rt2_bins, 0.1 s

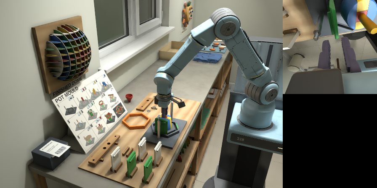R 280 -401 158, 0 0 -100, -100 -1 0, 21. Base. Camera 1232 -65 784, -80 -38 -45, -42 91 -2

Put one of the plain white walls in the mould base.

0 135 126 138 128 128 147 181 128 128 128
